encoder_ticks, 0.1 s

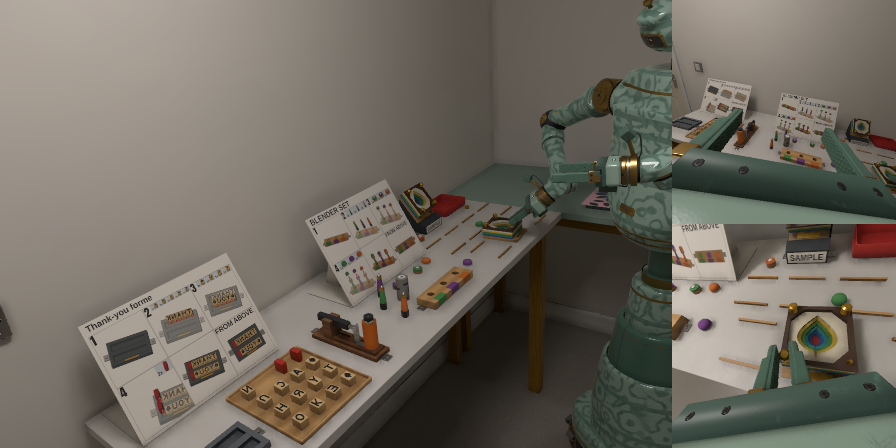R joints 14 71 -75 129 6 -94 -36, 304 -373 79, 68 -35 -64, -45 -89 1, 15. L joints 52 77 -56 136 14 -23 -108, 466 193 434, 79 -60 -7, -61 -79 -11, 110. Torso joints 470. Base. Camera 1123 1280 837, -11 -92 -37, -98 16 -12
2207,2857,1190,3519,2120,979,1633,15,2639,2929,1412,3596,2206,1790,816,110,470,0,0,2048

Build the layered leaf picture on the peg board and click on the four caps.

2217,2856,1192,3504,2121,999,1624,0,2639,2929,1412,3596,2206,1790,816,110,470,0,0,2048
